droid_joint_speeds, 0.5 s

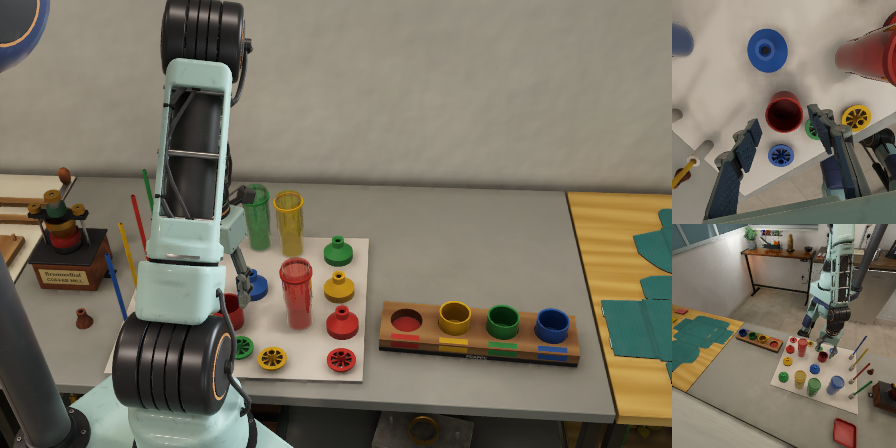R joints -32 41 16 114 -22 28 47, 340 315 94, 0 0 -100, 29 -96 0, 67. Torso joints 423. Base. Camera -258 -501 1058, 57 52 -64, 65 -76 -3

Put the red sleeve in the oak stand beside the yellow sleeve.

[-0.07, 0.16, -0.08, -0.04, -0.05, -0.13, 0.04, 0.51, 0.000, 0.000, 0.000, 0.000]
